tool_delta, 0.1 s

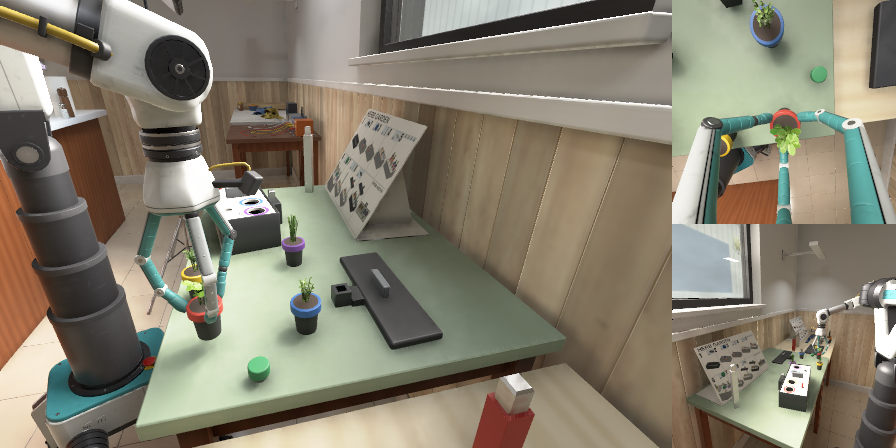R -179 287 367, 1 100 0, -42 0 -91, 41, tips 0 -26 199, 25 15 199, -22 13 199. Base. Camera 362, 0 41 91, 100 -1 0

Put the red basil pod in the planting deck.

R481454450500500500485t500513497i482489494m517491494 B500500500
